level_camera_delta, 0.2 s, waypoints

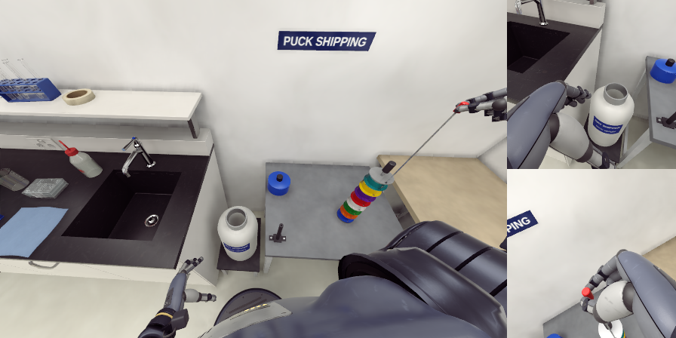R 494 201 370, -56 61 56, 71 1 70, 2, tips 15 34 124, 16 57 126, 6 45 62, -10 43 56, -22 42 51. L -151 627 90, 55 77 33, 52 0 -85, 96, tips 15 12 123, 21 -106 124, 4 -106 125, -13 -107 122, -28 -104 102. Base. Head -21 49. Camera 1298, 0 75 66, 100 0 0

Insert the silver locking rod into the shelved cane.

R502531500500501501498t502512496i502488496m500500500r500500500l500500500 L500500500 B500500500
